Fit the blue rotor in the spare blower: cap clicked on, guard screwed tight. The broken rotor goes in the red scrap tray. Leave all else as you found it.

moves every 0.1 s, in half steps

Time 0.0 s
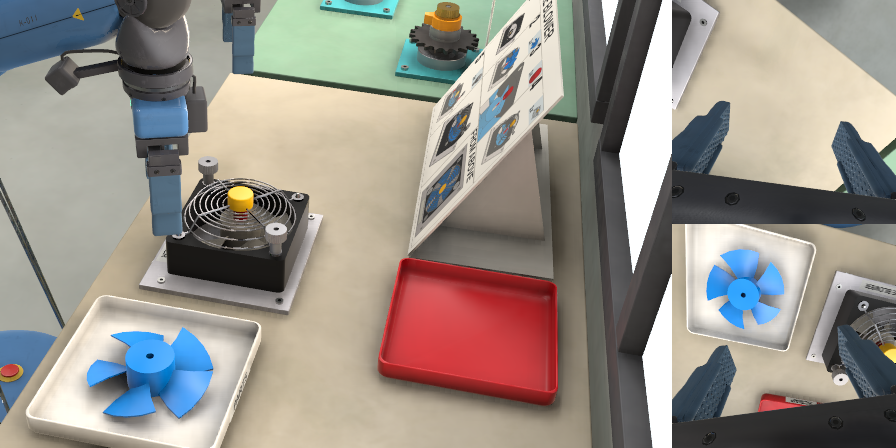C535 R461642447500600500478500598094e390609475 L471650553500600500478500598094e395601574

hold
R500506500 L500506500
R500520500e500518500 L500518500e500518500
R498534501e500536500 L500534500e500536500
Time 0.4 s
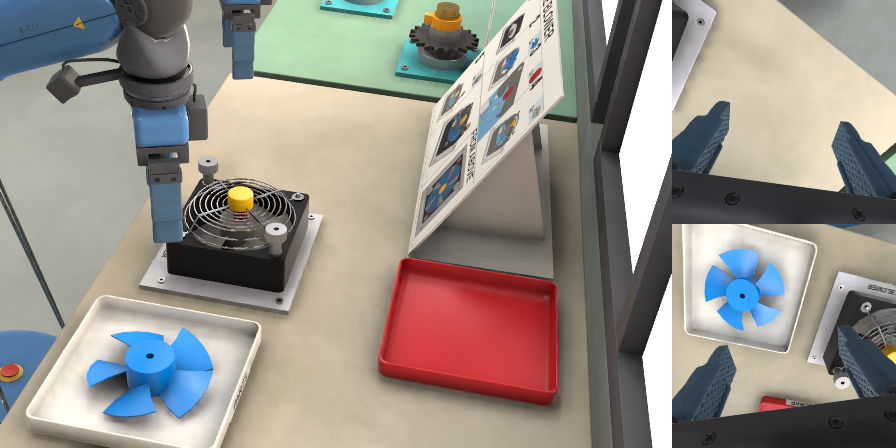C535 R461646447500600500478500598094e390610475 L471653553500600500478500598094e395602574

R498540501e500544500 L500542500e500544500
R500538500e502542499 L500538500e500542500
R500528500e502534499 L500528500e500534500
R500512500
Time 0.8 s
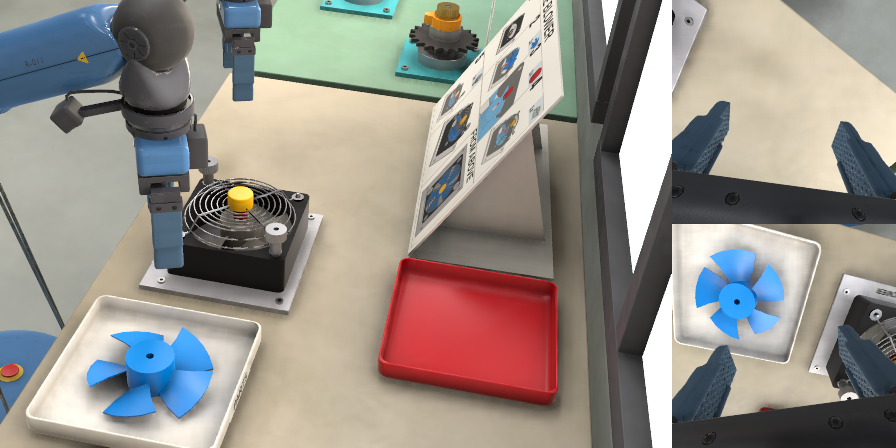C535 R461653448500600500478500598094e390619475 L471661553500600500478500598094e395611574

hold
hold
hold
R500500500
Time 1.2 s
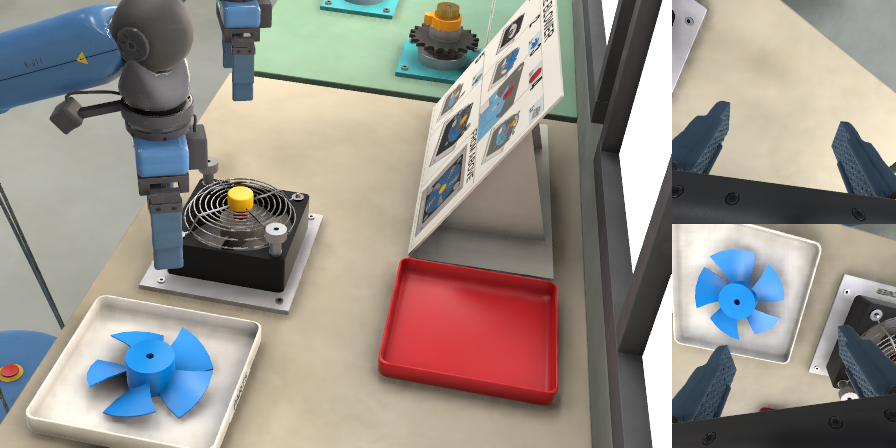C535 R461653448500600500478500598094e390620475 L471660553500600500478500598094e395611574

R501500504500506500493 L498502501500508500494
R499506523500540500500 L492500501500548500500
R496512545500576500486 L482498502500590500487
R494508573500586500500 L469496502500604500500
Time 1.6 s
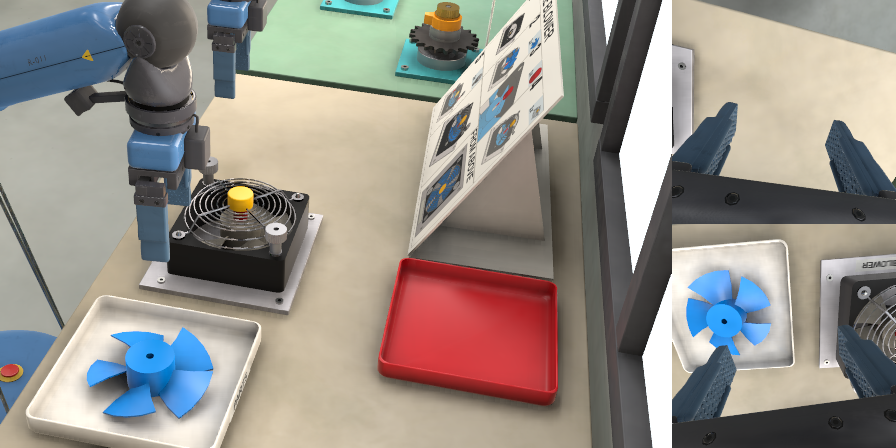C535 R461655455500600500517500599087e388620476 L469660553500600500524500597081e393612574

R493502595500584500479 L459496503500602500494
R491500602500582500500 L449494506500600500500
R491498604502582499500 L443494506500598500500
R492500606502582499492 L439496505500598500493
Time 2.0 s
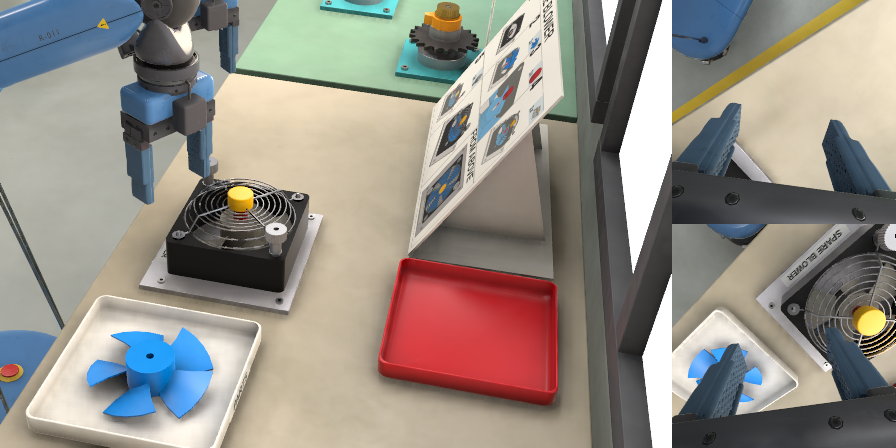C535 R459655475500600499567501575073e383620478 L459659554500600500580500560076e383616576

R494500605502580499500 L439496505500598500500
R494500605502582499493 L439494505501598502494
R492502606502582499500 L438494503501598502500
R492504606502582499493 L439496505500598500494
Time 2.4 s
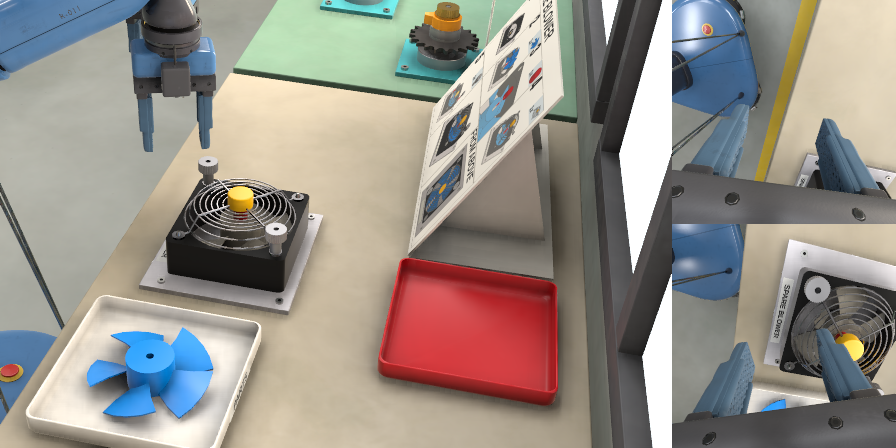C535 R457655501500600499599500513052e383620479 L443658555500600500598500479057e371619579

R494504605502582499500 L439496505500598500500
R494502605502582499500 L439494505500598500500
R496502592502584499493 L442494504500602500494
R497502570502590499500 L447494504501608502500
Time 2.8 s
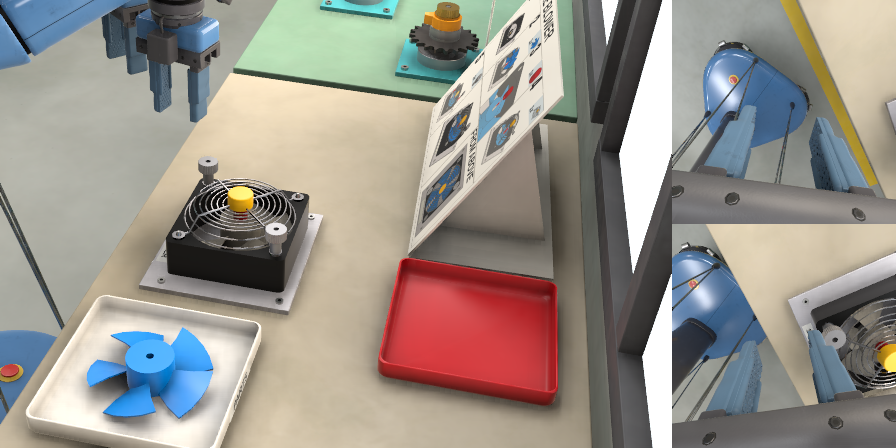C535 R455656520500600499591499459044e389620483 L431657555501600500563499422051e359620583

R498502545502572499500 L455496504501612502493
R500500519502534499500 L469498502500614500500
R501498504 L484498501500588500500
L494498500500540500500
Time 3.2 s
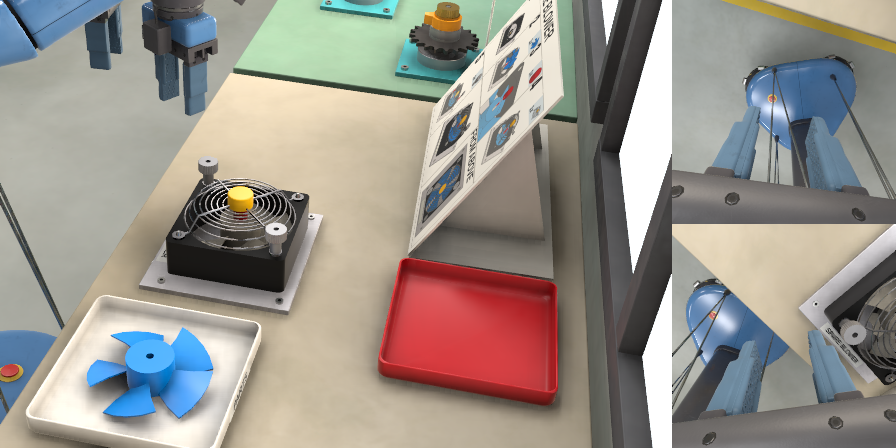C535 R455656526500600500573499431044e391619484 L424656556500600500486500401044e353620586

hold
hold
L502500499500500500500
L500500500
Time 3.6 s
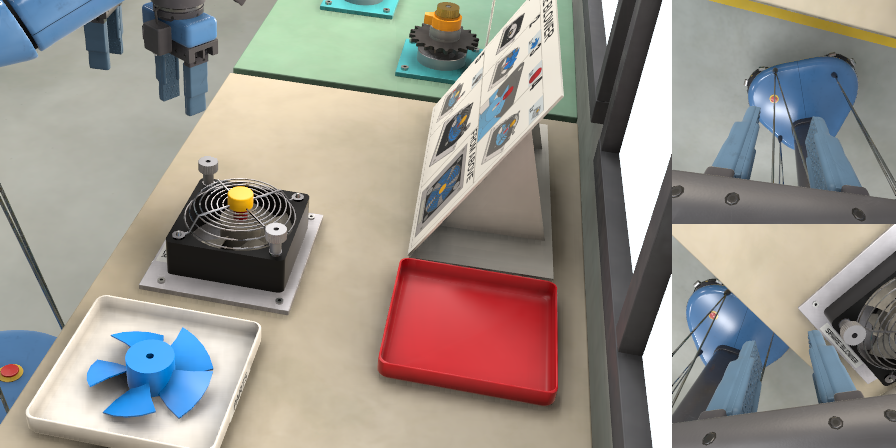C535 R455656526500600500573500431044e391619484 L424656556500600500485500401044e353620586

hold
B502498498
L500500500 B507492493
B514484486
B522476480
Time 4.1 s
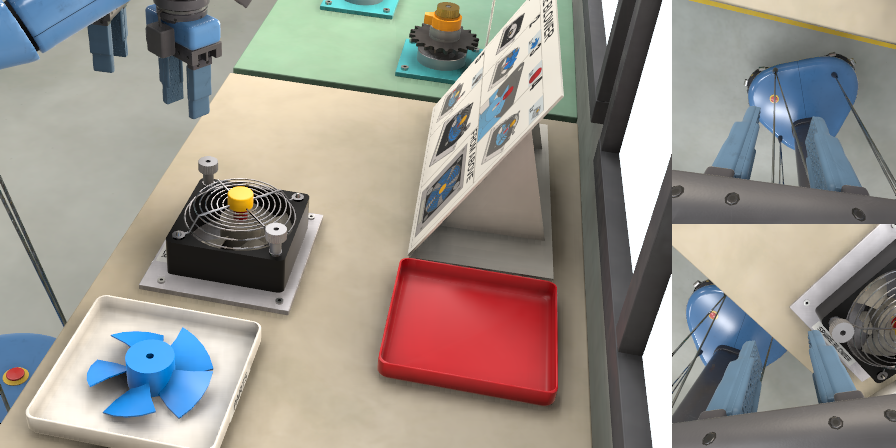C535 R458656522501600499571499430044e393619481 L427656552501600500482500402044e358620583

B528470475
R508504493 B531465470
B532463468
B533463468
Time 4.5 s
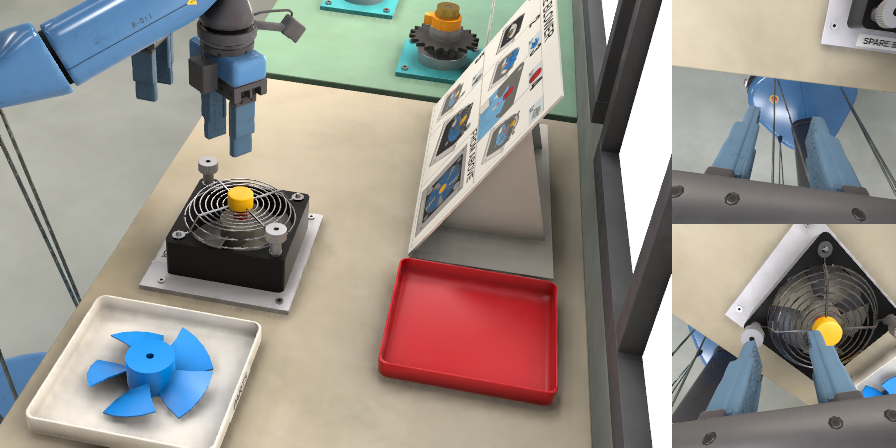C535 R475656499500600500565500424044e405619465 L447656532500600500474500403044e379620570

B531465469
B528468472
B524473477
B518480483
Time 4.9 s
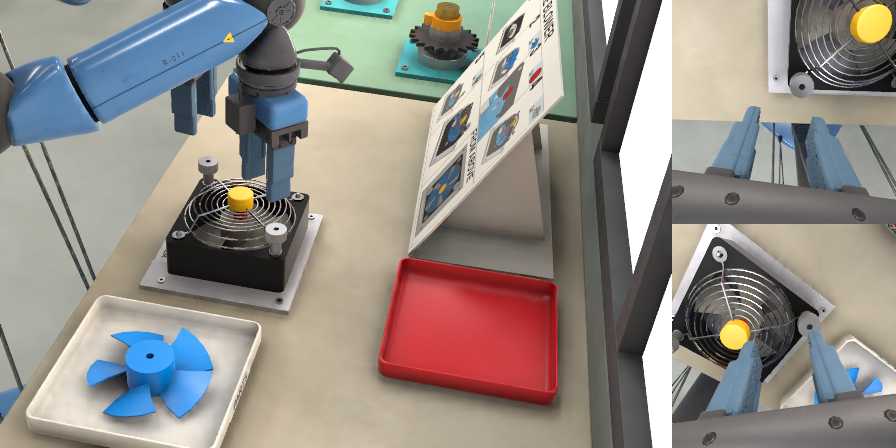C535 R487656477500600500558500419044e415619449 L462656512500600500466500406044e398620556

B511488489
hold
hold
R493506508 L493508508 B500500500
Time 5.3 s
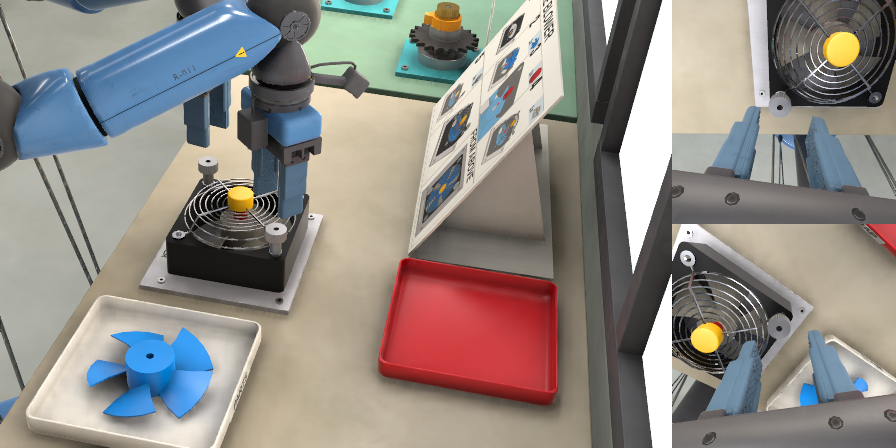C535 R490656472500600500556500417044e417619445 L466656508500600500464500407044e402620552

R498520504 L497522506
R503536501500498500500 L501536502500498500500
R504544500 L504542500
R502540499500498500500 L501540502
